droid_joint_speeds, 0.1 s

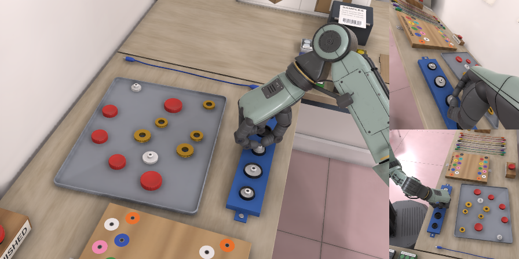R joints 64 0 119 36 -104 -60, 353 -276 25, 0 0 -100, 98 17 0, 0, tips 22 43 129, 24 67 131, 9 53 80, -13 51 71. Torso joints 618. Camera 563 356 681, -8 -72 -69, -100 6 5

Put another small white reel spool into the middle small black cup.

[0.00, -0.01, -0.03, -0.01, 0.03, -0.03, 1.00, 0.000, 0.000, 0.000, 0.000, 0.000, 0.000, 0.000, 0.000, 0.000, 0.000, 0.000, 0.000, 0.000]
